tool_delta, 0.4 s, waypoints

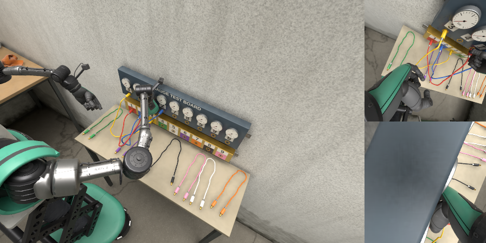R -125 748 711, -41 66 63, 62 70 -34, 2, tips 11 39 103, 17 65 107, 6 45 62, -10 44 56, -22 42 51. L -351 699 618, 64 46 -61, 1 -80 -60, 15, tips 17 -26 106, 17 -68 108, 6 -43 74, -10 -40 66, -21 -39 59. Base. Camera 967, 7 77 63, 100 -8 0

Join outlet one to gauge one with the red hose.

R489503497500502501509t502490502i500505500m500499504r500498503l500499503 L500500500t500500500i500501500m500500500r500500500l500500500 B500500500
